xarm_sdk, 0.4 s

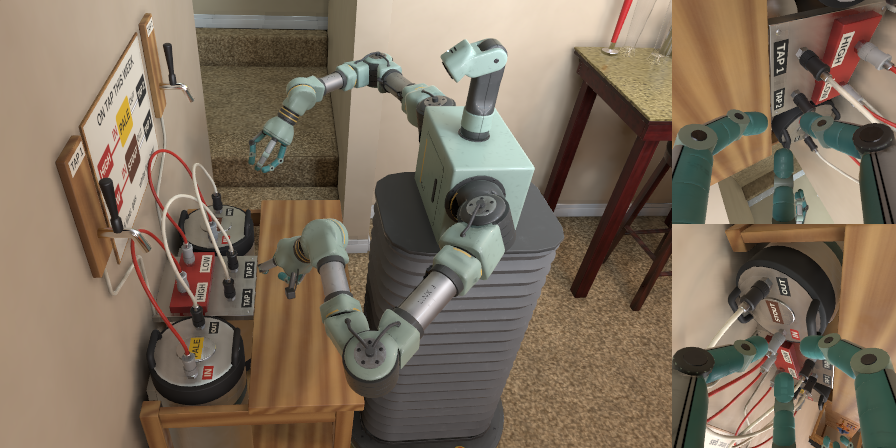R 513 -340 160, 53 37 -76, -74 64 -21, 32, tips 0 -24 147, 21 12 147, -20 12 146. L 465 81 147, 44 -47 -77, 86 47 21, 32, tips 0 24 147, 21 -12 147, -20 -12 147. Base. Camera 440 1029 1045, -9 -77 -63, -100 8 4
right.set_servo_cartesian([512.7, -339.9, 160.5, -164.9, 37.9, -121.8])
right.set_gripper_position(189)
right.move_thumb(0.0, -23.9, 146.6)
right.move_index(20.7, 12.0, 146.6)
right.move_middle(-20.4, 11.8, 146.3)
left.set_servo_cartesian([465.2, 81.4, 146.6, 165.0, 37.6, 109.4])
left.set_gripper_position(189)
left.move_thumb(0.0, 23.7, 146.9)
left.move_index(20.6, -12.2, 146.5)
left.move_middle(-20.3, -12.1, 146.6)
base.move(0.0, 0.0, 0.0)

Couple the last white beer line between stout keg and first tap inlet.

finish()
